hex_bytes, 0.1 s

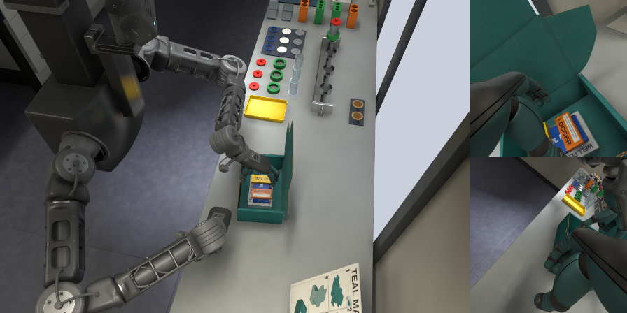R -80 1053 476, 0 100 -1, 20 1 98, 42, tips 15 19 124, 21 75 126, 4 76 125, -13 76 122. L 54 1052 652, 0 100 -1, -100 1 9, 86, tips 14 4 125, 23 -97 125, 7 -98 125, -10 -40 66. Base. Camera 1178, -2 81 58, 100 2 0

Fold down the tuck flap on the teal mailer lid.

8008008008008008008F98008008008008008008008008008008008008008008008008008001A78008008008008008008008008008008008007F57DC809
